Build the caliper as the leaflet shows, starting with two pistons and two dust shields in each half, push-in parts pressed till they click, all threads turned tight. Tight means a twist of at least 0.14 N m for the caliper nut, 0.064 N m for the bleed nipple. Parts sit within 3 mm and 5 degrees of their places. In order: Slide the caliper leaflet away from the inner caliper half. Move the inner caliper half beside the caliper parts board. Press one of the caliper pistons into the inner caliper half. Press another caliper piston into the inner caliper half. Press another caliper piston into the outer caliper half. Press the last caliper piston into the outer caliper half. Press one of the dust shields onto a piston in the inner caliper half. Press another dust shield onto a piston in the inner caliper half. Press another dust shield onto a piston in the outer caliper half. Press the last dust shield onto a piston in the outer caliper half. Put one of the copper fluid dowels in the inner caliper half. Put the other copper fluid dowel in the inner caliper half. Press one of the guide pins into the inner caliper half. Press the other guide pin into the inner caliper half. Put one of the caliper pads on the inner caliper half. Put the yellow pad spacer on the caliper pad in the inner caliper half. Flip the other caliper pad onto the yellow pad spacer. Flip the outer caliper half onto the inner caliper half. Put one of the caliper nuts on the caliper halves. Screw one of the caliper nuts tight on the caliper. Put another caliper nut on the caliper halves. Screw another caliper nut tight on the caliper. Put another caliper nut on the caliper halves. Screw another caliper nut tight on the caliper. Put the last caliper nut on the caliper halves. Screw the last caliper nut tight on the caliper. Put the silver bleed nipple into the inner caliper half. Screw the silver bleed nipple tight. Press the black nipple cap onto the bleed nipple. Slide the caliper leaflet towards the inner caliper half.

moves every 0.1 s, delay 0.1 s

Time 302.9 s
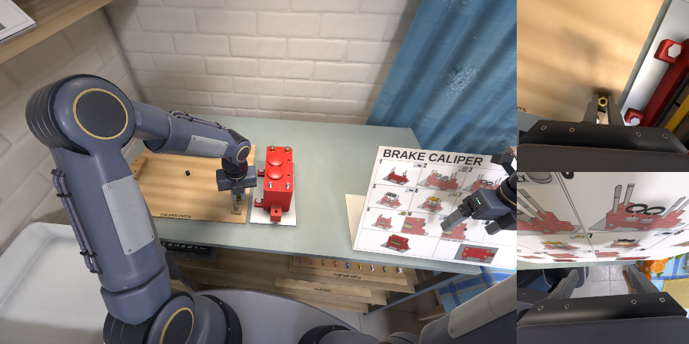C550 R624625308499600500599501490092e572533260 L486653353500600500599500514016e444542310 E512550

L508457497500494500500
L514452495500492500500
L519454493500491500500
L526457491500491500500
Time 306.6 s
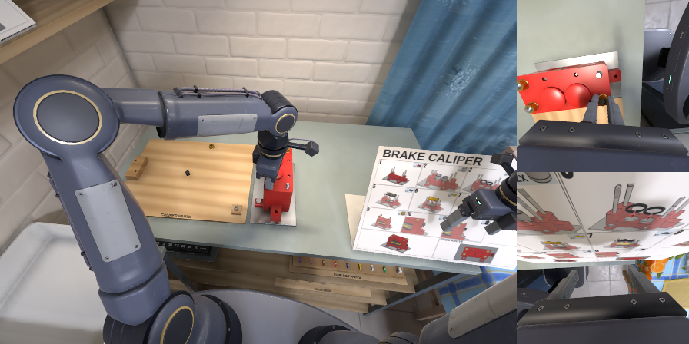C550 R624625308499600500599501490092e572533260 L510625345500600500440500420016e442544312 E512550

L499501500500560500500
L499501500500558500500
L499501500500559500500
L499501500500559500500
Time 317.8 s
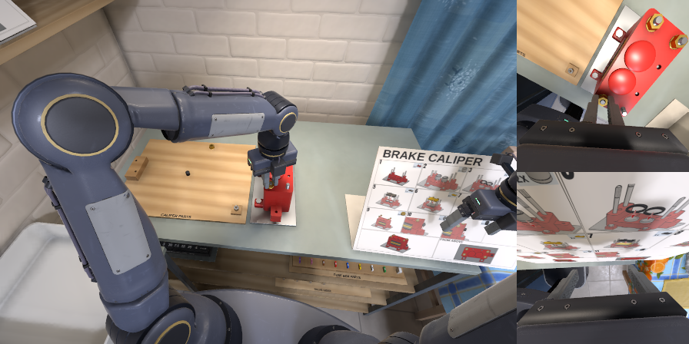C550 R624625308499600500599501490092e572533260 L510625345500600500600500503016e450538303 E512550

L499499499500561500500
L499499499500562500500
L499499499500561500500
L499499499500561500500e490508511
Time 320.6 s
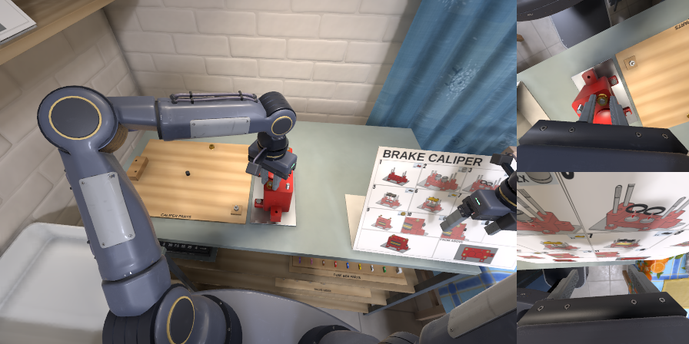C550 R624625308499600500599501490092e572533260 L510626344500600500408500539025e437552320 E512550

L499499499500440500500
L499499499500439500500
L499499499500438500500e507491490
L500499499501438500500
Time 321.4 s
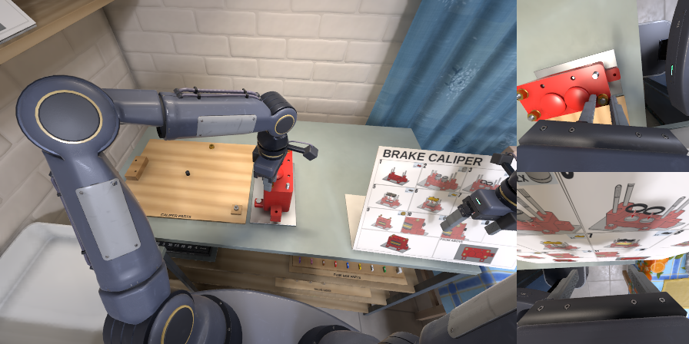C550 R624625308499600500599501490092e572533260 L510626344500600500477500403025e443543311 E512550

L500500499500439500500
L499500499500438500500
L499499499500438500500
L499499499500439500500e506496495
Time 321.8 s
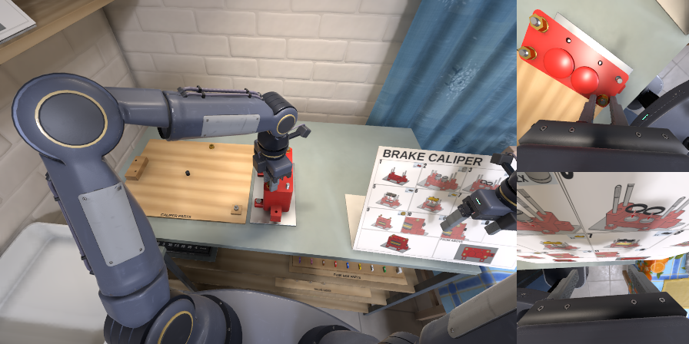C550 R624625308499600500599501490092e572533260 L510626344500600500559500419025e446540307 E512550

L499499500500438500500
L499500499500439500500
L500499499500439500500
L500499499500440500500
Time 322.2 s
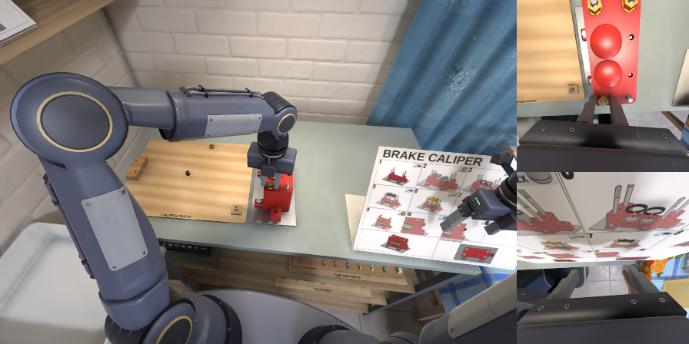C550 R624625308499600500599501490092e572533260 L510626344500600500600500494025e449538304 E512550

L499499500500439500500
L499499499500439500500
L499499499500439500500
L500499499500443500475
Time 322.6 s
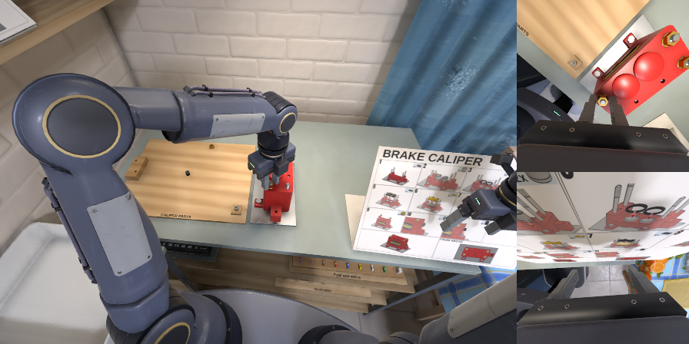C550 R624625308499600500599501490092e572533260 L510626344500600499569500573025e453536300 E512550

L500500499501463500500
L499500499
L498500499500497500500
hold
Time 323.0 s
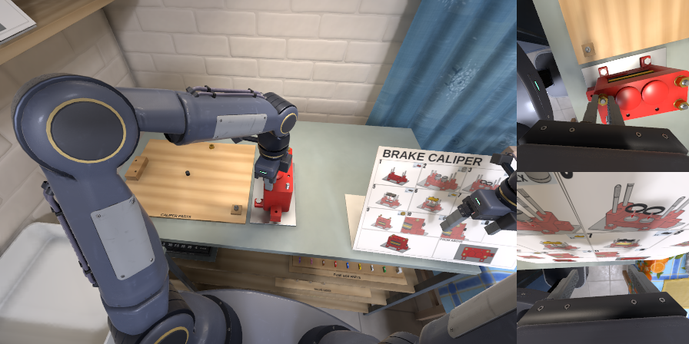C550 R624625308499600500599501490092e572533260 L510626344500600500541500591016e454536299 E512550

hold
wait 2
L498499500500525500500
L498499500500549500500
L498499500500561500500
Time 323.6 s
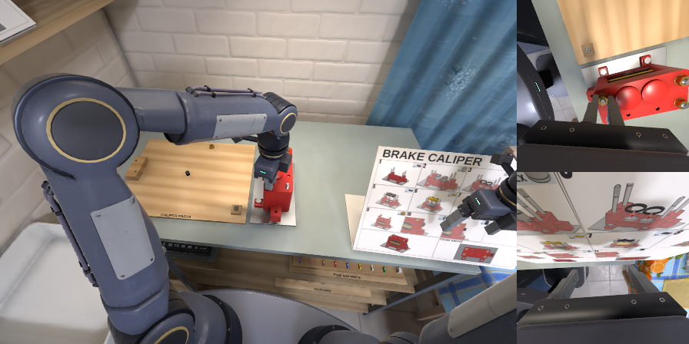C550 R624625308499600500599501490092e572533260 L510626344500600500560500580016e453536300 E512550

L499499500500560500500
L499499500500561500500e490506511
L499499500500561500500
L499499500500562500500
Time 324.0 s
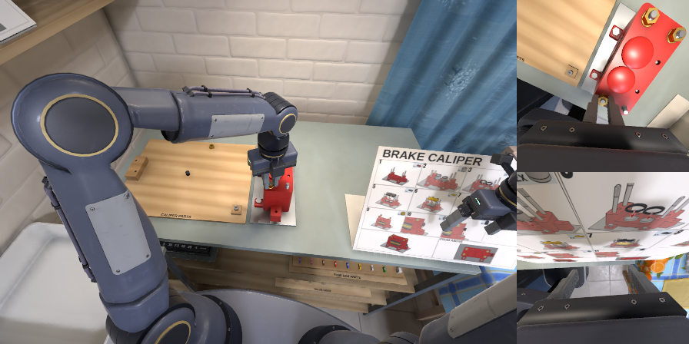C550 R624625308499600500599501490092e572533261 L510626344500600500600500497016e449538304 E512550

L499499500500562500500
L499499500500563500500
L499499500500561500500
L500499500500562500500
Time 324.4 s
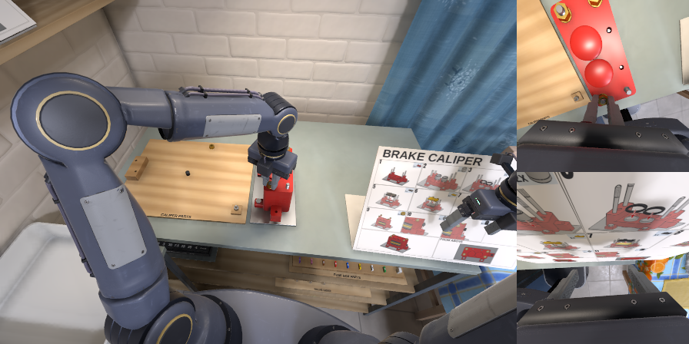C550 R624625308499600500599501490092e572533260 L510626344500600500569500428016e446540307 E512550

L500499500500561500500
L500499500500561500500
L500499500500561500500
L500499499500561500500e491510513
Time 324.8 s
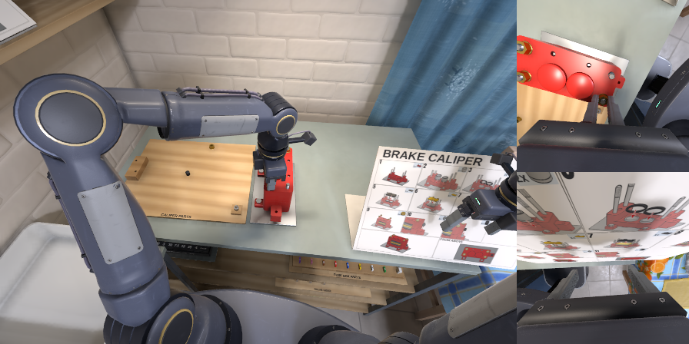C550 R624625308499600500599501490092e572533260 L510626345500600500479500402016e444543311 E512550

L500499499500561500500
L500499499500561500500
L500499499500562500500
L500499499500561500500
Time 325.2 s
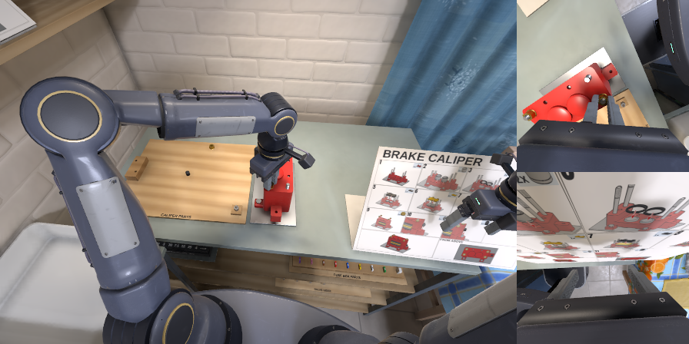C550 R624625308499600500599501490092e572533260 L510626345500600500418500443016e440547315 E512550

L500499499500561500500
L499499499500562500500
L499499499500561500500e492516514
L499499499500560500500
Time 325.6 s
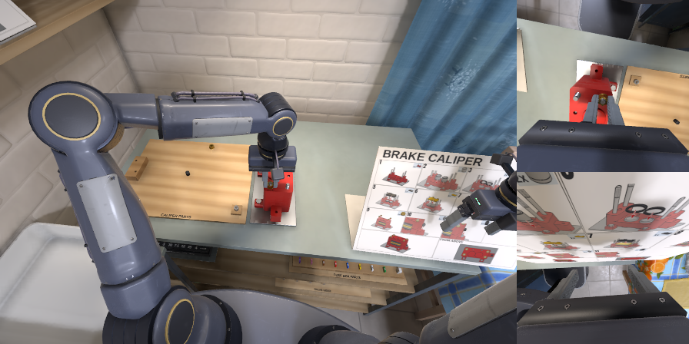C550 R624625308499600500599501490092e572533260 L510626345500600501407500537016e437552320 E512550

L499499499500557500510
L499499499500536500509
L499499499500515500500
hold
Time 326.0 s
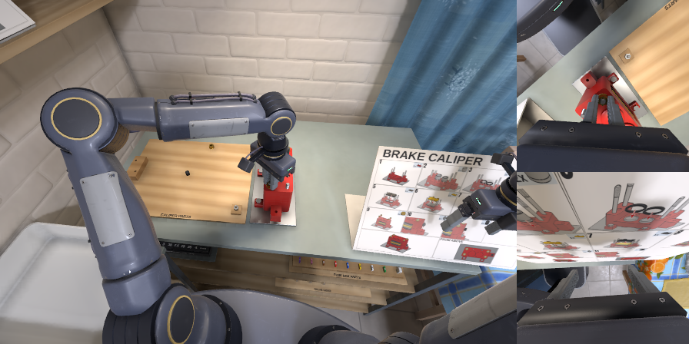C550 R624625308499600500599501490092e572533260 L510626345500600501439500579026e435556324 E512550

L499500499500496500500
L499500499500476500500
L500499499500454500500
L500499499500441500500
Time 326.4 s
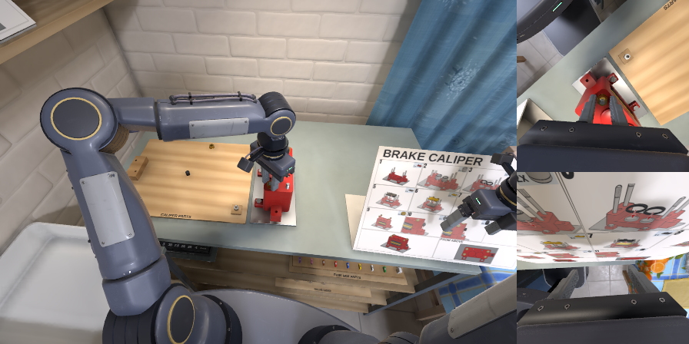C550 R624625308499600500599501490092e572533260 L510626345500600500424500565025e436553321 E512550

L500499499500438500500
L499499499500438500500e507489490
L499499499500439500500
L499500499500438500500
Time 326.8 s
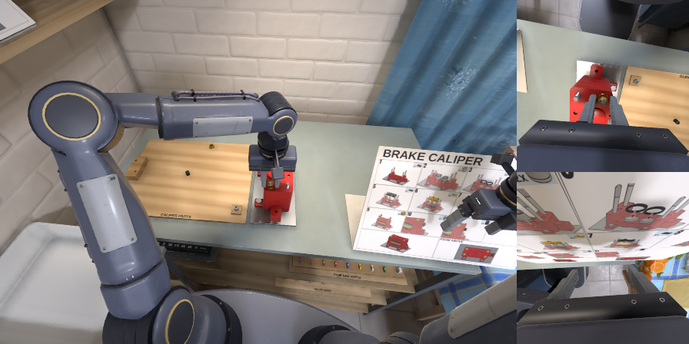C550 R624625308499600500599501490092e572533260 L510626345500600500404500473025e439548317 E512550

L499499499500438500500
L499499499500439500500
L500499499500439500500
L500499499500439500500
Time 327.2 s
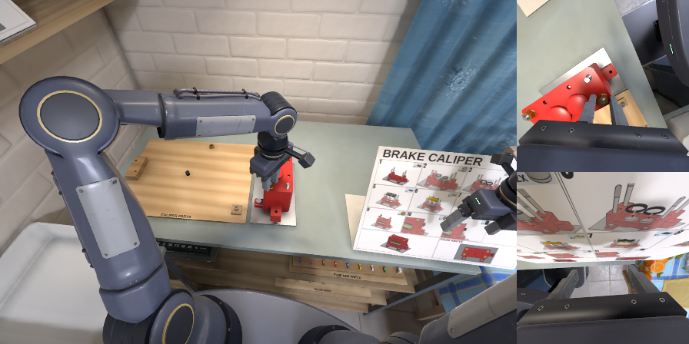C550 R624625308499600500599501490092e572533260 L510626345500600500449500414025e443544312 E512550

L499499499500438500500
L499499499500439500500
L499500499500439500500e507495494
L500499499500438500500
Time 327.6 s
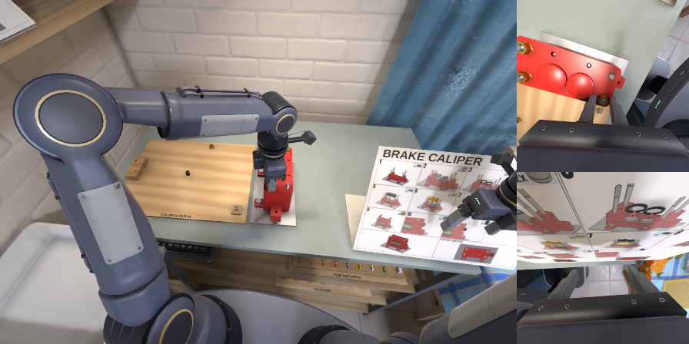C550 R624625308499600500599501490092e572533260 L510626344500600500533500406025e446541308 E512550

L499499499500438500500
L499499499500438500500
L499499499500439500500
L500499499500438500500
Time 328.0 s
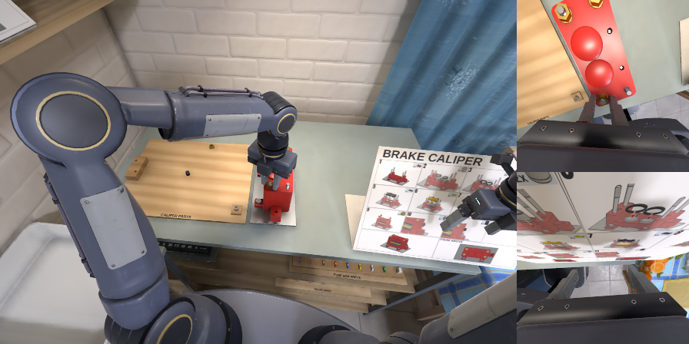C550 R624625308499600500599501490092e572533260 L510626344500600500597500476025e449539304 E512550

L500499499500439501500
L499500499500440500500
L499500499500439500500
L499499499500438500500
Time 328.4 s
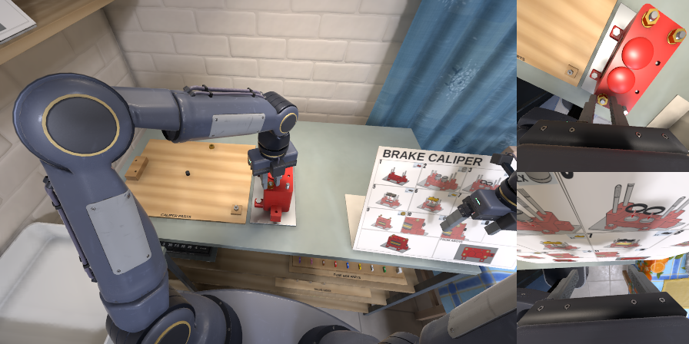C550 R624625308499600500599501490092e572533260 L510626344500600500587500549025e452537301 E512550

L500499500500442500475e506498495
L499499500501464500500
L499499499501485500500
hold
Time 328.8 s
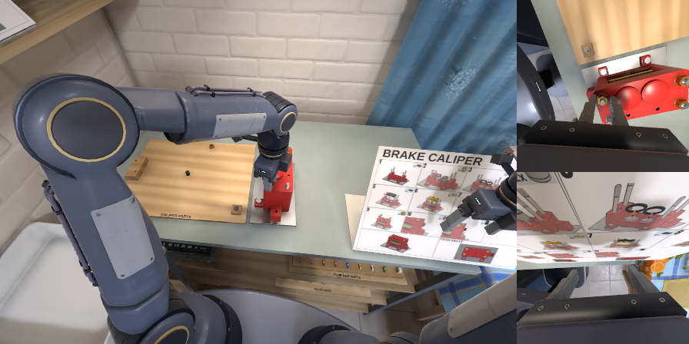C550 R624625308499600500599501490092e572533260 L510625345500600500539500592017e454536299 E512550

L500499499500500500500
hold
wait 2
L499499499500524500500
L499500499500548500500
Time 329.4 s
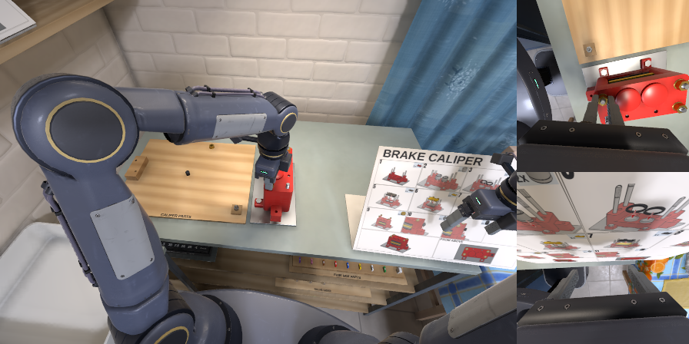C550 R624625308499600500599501490092e572533260 L510625345500600500549500587016e453536299 E512550

L499500499500559500500
L499500499499560500500
L499500499499560500500
L499500499500560500500
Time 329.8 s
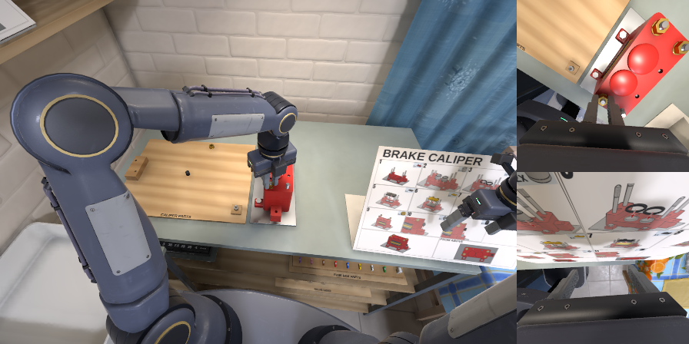C550 R624625308499600500599501490092e572533260 L510626345500600500598500521016e450538303 E512550

L499500499500560500500
L499500499500561500500
L499499499500560500500e491507511
L499499499500561500500
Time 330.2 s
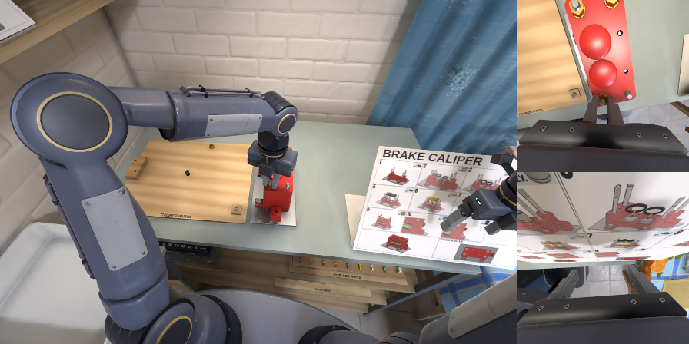C550 R624625308499600500599501490092e572533260 L510626345500600500579500439016e447540306 E512550

L499499499500559500500
L499499499500561500500
L499499499500561500500
L499499499500561500500
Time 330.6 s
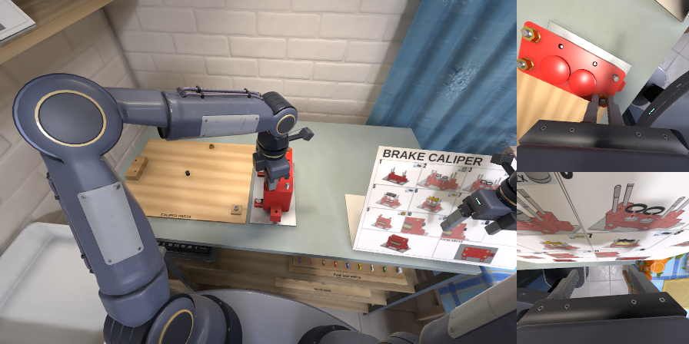C550 R624625308499600500599501490092e572533260 L510626344500600500506500400016e444542310 E512550

L499499499500560500500
L499499499500560500500
L499499499500560500500
L499499500500561500500e491512514
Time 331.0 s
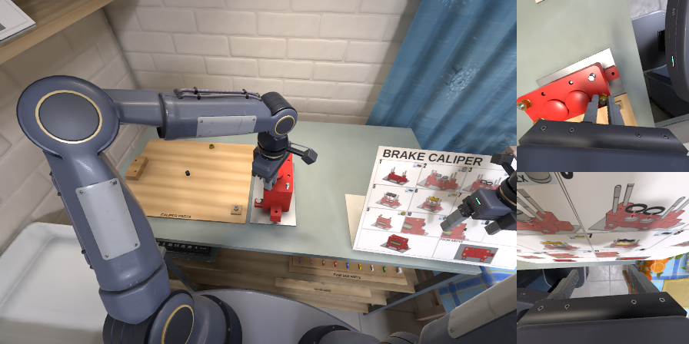C550 R624625308499600500599501490092e572533260 L510626344500600500428500431016e441545313 E512550

L499499500500560500500
L499499500500560500500
L499499500500560500500
L499499500500561500500
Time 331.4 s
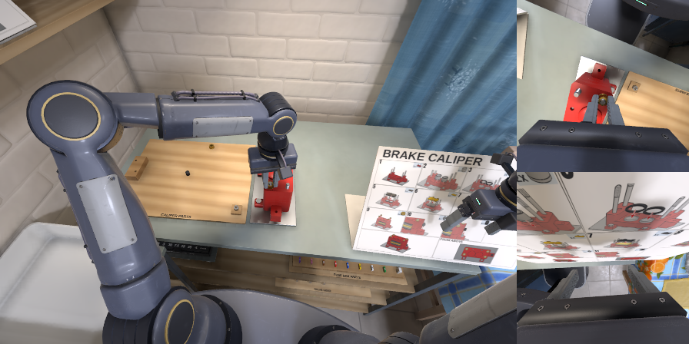C550 R624625308499600500599501490092e572533260 L510626344500600500402500519016e438550319 E512550

L499499500500560500500
L499499500500557500500
L499499500500537500500e495512510
L499499500500515500500
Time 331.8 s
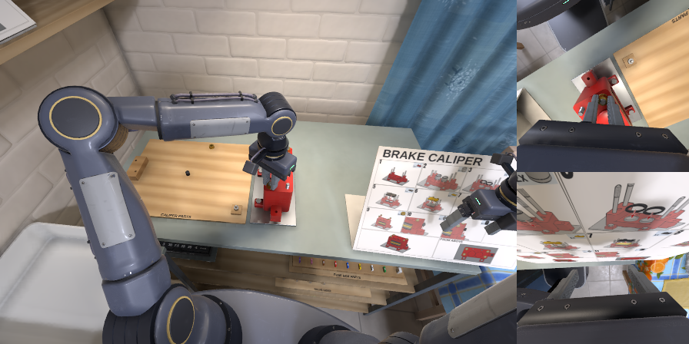C550 R624625308499600500599501490092e572533260 L510626344500600500431500572016e435555323 E512550

hold
hold
L499499499500501500510
hold
hold
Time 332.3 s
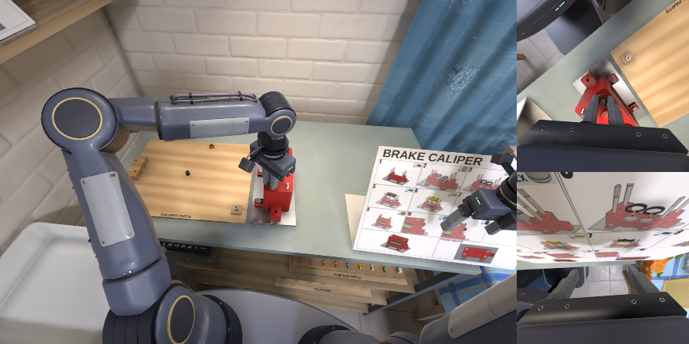C550 R624625308499600500599501490092e572533260 L510626344500600500433500574022e435556324 E512550

hold
hold
L500500499
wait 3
L498489501500496500506
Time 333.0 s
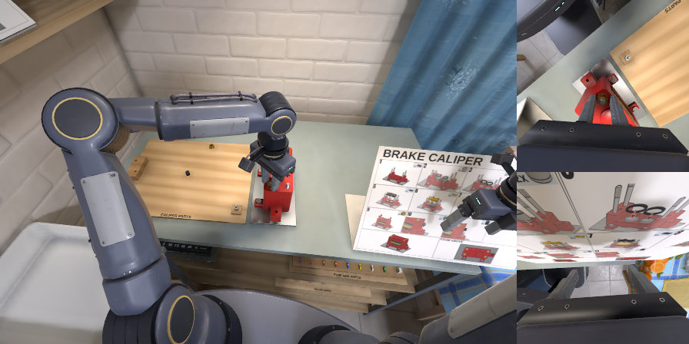C550 R624625308499600500599501490092e572533260 L510626344500600500434500575026e435556324 E512550

L495481505500491500500
L485485517501482500500
L475497530500474500500
L469507538500471500500
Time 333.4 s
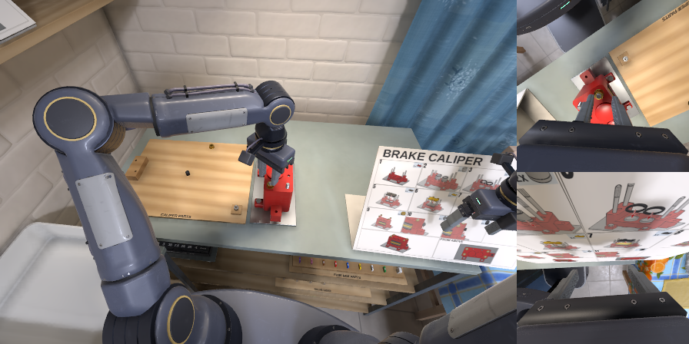C550 R624625308499600500599501490092e572533260 L505621352500600500418500557032e433554321 E512550

L468513540500471500500
L467516540501471500500
L467516540501471500500
L468515538500471500500
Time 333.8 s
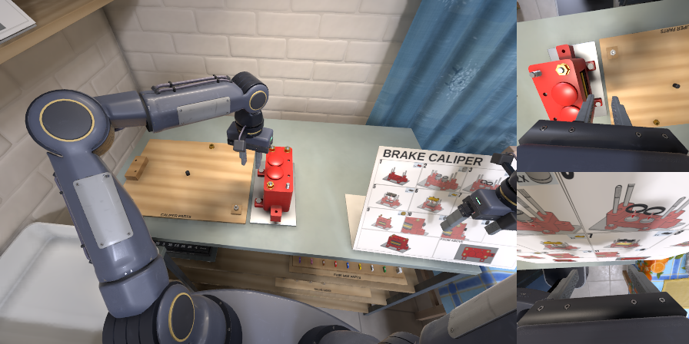C550 R624625308499600500599501490092e572533260 L494626366500600500403500524032e430556322 E512550

L468515539500471500500
L468515539500472500500
L468515539501471500500
L468515539501471500500
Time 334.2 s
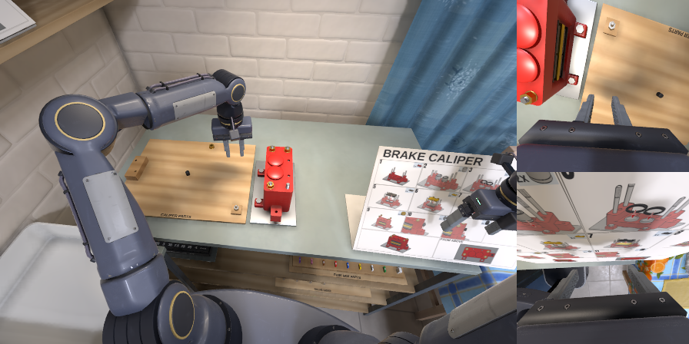C550 R624625308499600500599501490092e572533260 L479634385500600500403500478032e429561326 E512550

L468515539501471501500e501521517
L468516540500471501500
L468516539500472500500
L469515539501472500500
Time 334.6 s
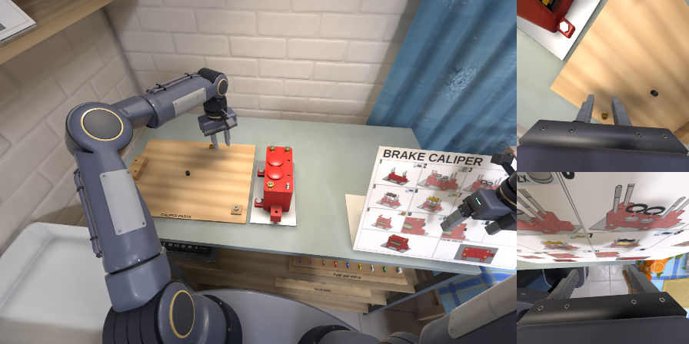C550 R624625308499600500599501490092e572533260 L468640400500600499417499444032e431571334 E512550

L471514536501474500500
L479516526501481500500
L487516515500489501500
L495510505500495501500
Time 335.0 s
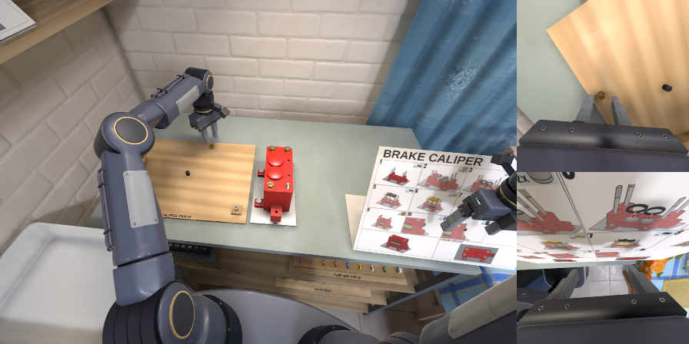C550 R624625308499600500599501490092e572533260 L458646413501600500439500421032e434580339 E512550

hold
hold
hold
hold
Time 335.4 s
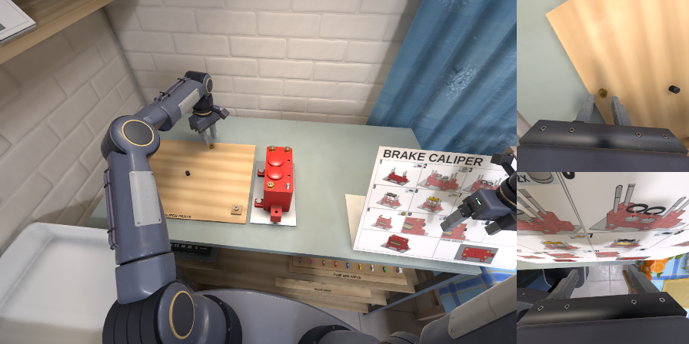C550 R624625308499600500599501490092e572533260 L458648414500600499441499419032e435581340 E512550

hold
L501498499
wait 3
L500507499501499500500
L500514499501498500500
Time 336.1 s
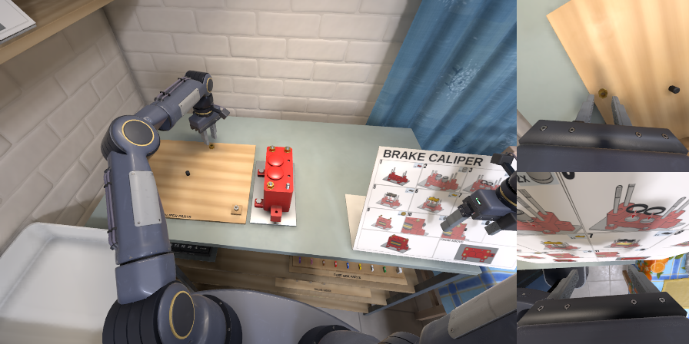C550 R624625308499600500599501490092e572533260 L458648414500600500441500419032e435581340 E512550

L500518499
L500516499
L500511499
hold
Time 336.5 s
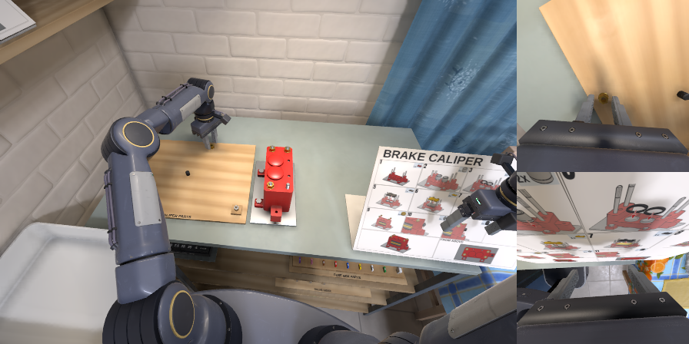C550 R624625308499600500599501490092e572533260 L458655414500600500442500418032e434583341 E512550

hold
L500498499500500500468
hold
L500499499
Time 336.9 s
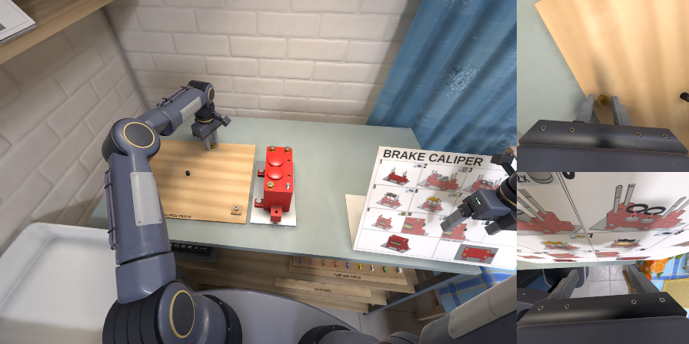C550 R624625308499600500599501490092e572533260 L458655414500600500442500418032e434583341 E512550

hold
hold
hold
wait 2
L502490495500493500500
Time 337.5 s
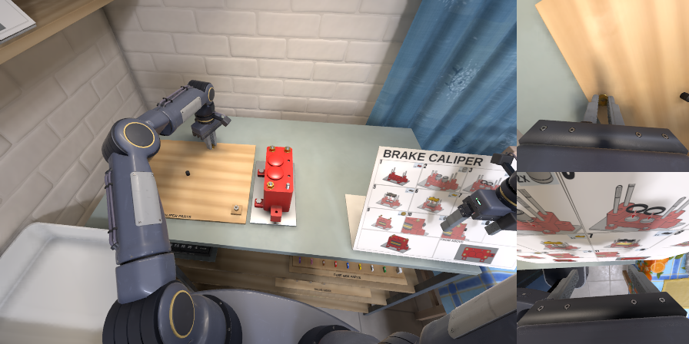C550 R624625308499600500599501490092e572533260 L458655414500600500442500418016e434583341 E512550

L507481491500485500500
L516477482500476500500
L524479474500468500500
L528480469500463500500
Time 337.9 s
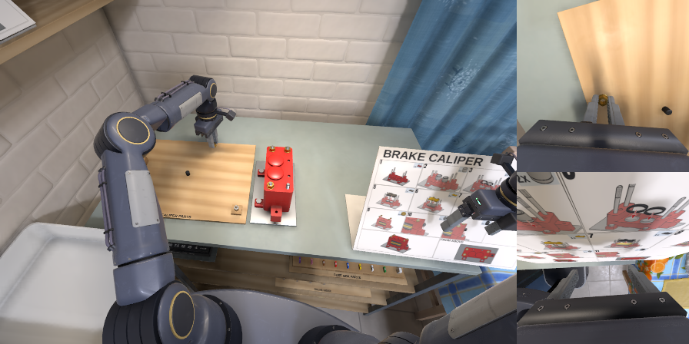C550 R624625308499600500599501490092e572533260 L465647406500600500477500403016e434574336 E512550

L529481469500462499500e503473485
L528482469500463499500e504476485
L529481469499462500500e507477485
L529481468499462500500e511476484
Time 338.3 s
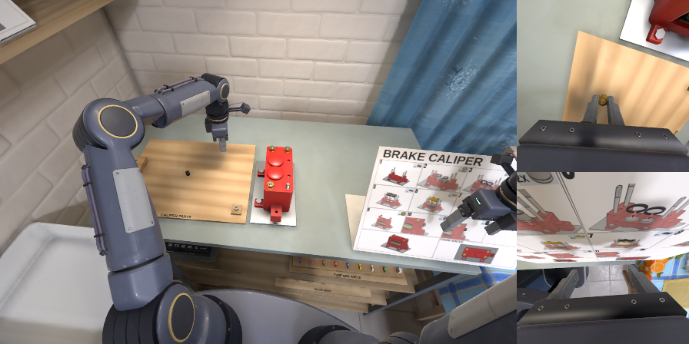C550 R624625308499600500599501490092e572533260 L477639394500600500530500405016e436563330 E512550

L528482469500463500500e512477484
L528482469500462500500
L528481470500463500500
L529481469500462499500
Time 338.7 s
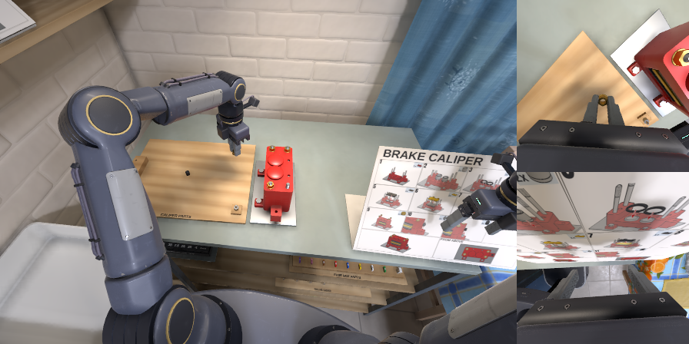C550 R624625308499600500599501490092e572533260 L487633382500600500570501428016e440553322 E512550

L528481469500463499500
L528481468499461500500
L527482469499462500500
L528482469500462500500
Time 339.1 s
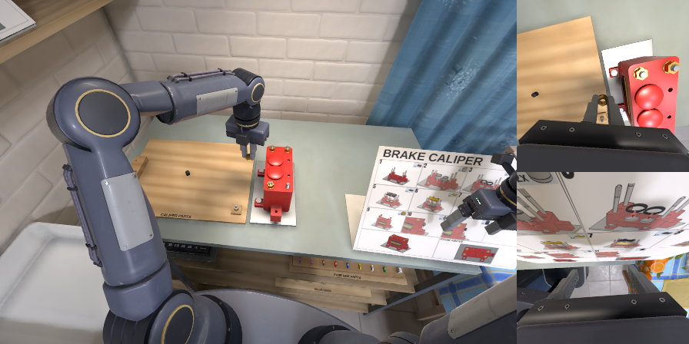C550 R624625308499600500599501490092e572533260 L498626370500600500597500474016e446546315 E512550

L528481469500463500500
L528482469499463500500
L528481469500462500500
L528482469500462500500
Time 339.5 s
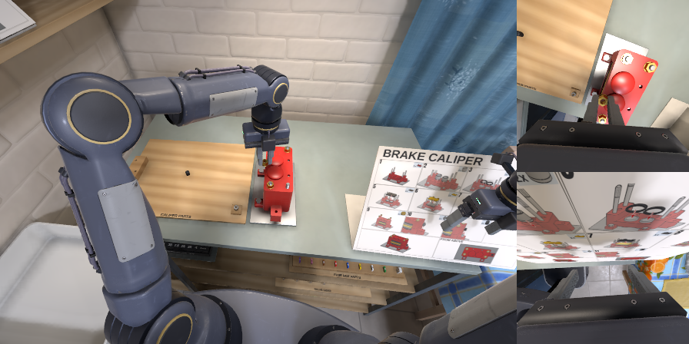C550 R624625308499600500599501490092e572533260 L509618357500600500596500527016e451540308 E512550

L528483470500463499500e511492489
L526490472500463499500
L522499475500465500500
L514511483500473500500
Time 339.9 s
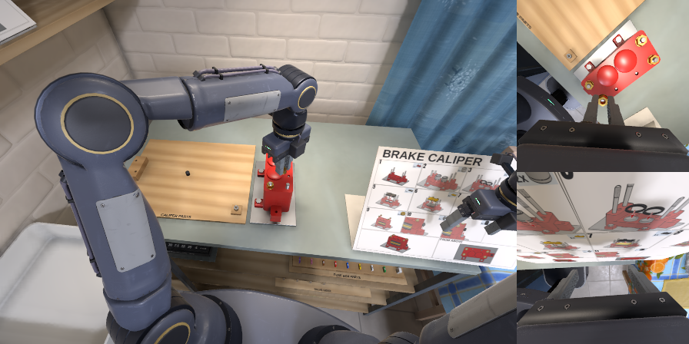C550 R624625308499600500599501490092e572533260 L521615344500600500566500575016e456538303 E512550

L506519491500482500500
L501515497500491499500
hold
hold
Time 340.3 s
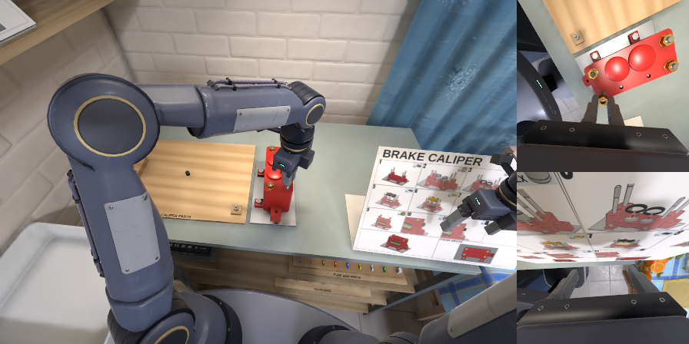C550 R624625308499600500599501490092e572533260 L522620343501600500557500582016e458538303 E512550

hold
hold
hold
L499500500
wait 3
L498502499
L498506500
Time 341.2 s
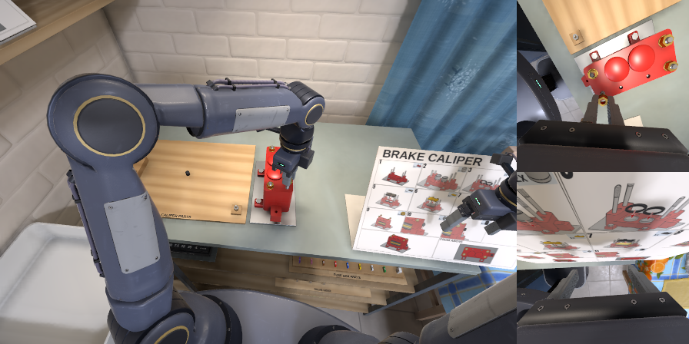C550 R624625308499600500599501490092e572533260 L522620343501600500558500582016e458538303 E512550

L499508500
L499509499
L499509499
L499508499
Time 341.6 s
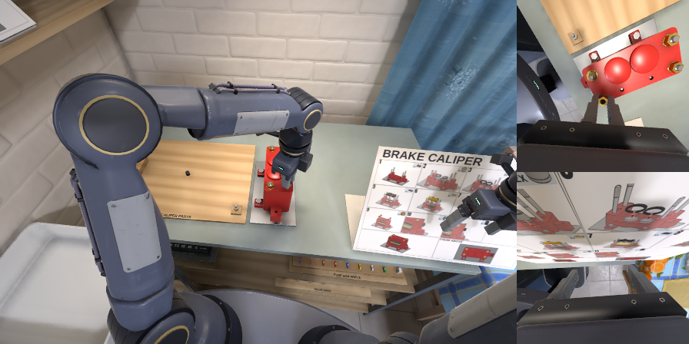C550 R624625308499600500599501490092e572533260 L522624343501600500558500582016e459538304 E512550

L499505499
hold
hold
L499501500500524500500
L499501500500548500500
